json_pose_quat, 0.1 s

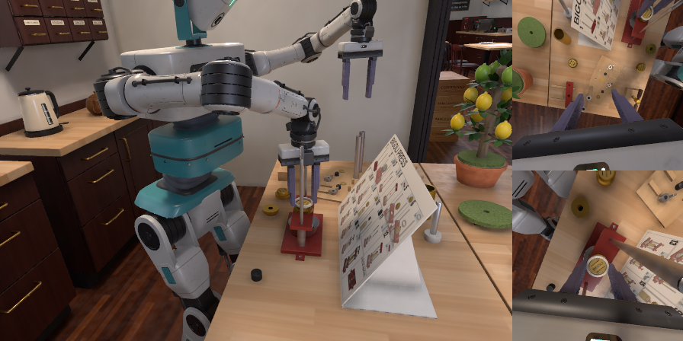R 371 47 118, 1 0 -100, 75 66 0, 52. L 399 395 349, 0 0 -100, -77 -64 0, 67. Base. Camera 720 -680 571, -52 75 -41, 83 55 -6
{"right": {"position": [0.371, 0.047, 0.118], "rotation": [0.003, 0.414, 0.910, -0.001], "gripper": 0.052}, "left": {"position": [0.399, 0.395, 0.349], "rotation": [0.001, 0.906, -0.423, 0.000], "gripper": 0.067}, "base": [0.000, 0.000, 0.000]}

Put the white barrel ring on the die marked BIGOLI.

{"right": {"position": [0.371, 0.047, 0.113], "rotation": [0.004, 0.414, 0.910, 0.003], "gripper": 0.043}}
